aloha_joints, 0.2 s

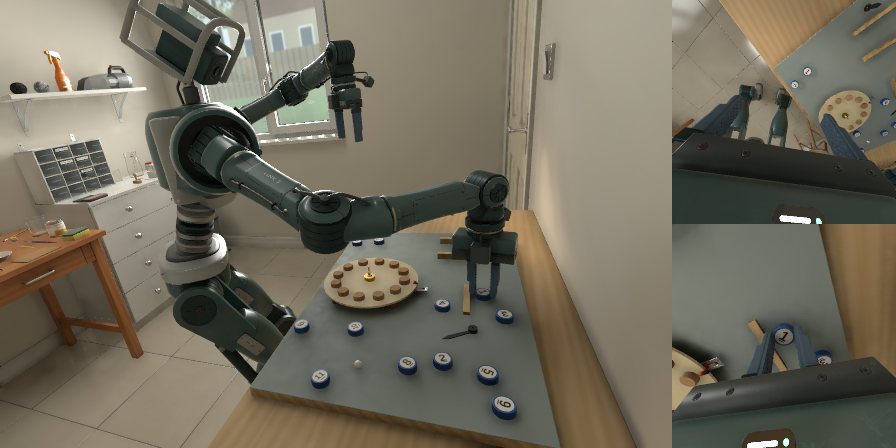R joints 45 58 -38 66 -115 92 -40, 481 -519 39, -1 0 -100, 61 -79 0, 29. L joints 109 0 -81 77 -74 102 -99, 410 -76 324, 0 0 -100, 0 -100 0, 110. Torso joints 386. Base. Camera 29 -1015 453, 29 89 -36, 93 -35 -13
[1.895, -0.001, -1.413, 1.347, -1.283, 1.788, -1.734, 1.00, 0.790, 1.020, -0.672, 1.156, -1.999, 1.598, -0.699, 0.26, 0.386, 0.000, 0.000, 0.000]

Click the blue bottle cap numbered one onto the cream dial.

[1.895, -0.001, -1.412, 1.347, -1.283, 1.788, -1.734, 1.00, 0.782, 1.075, -0.650, 1.260, -1.968, 1.648, -0.614, 0.00, 0.386, 0.000, 0.000, 0.000]
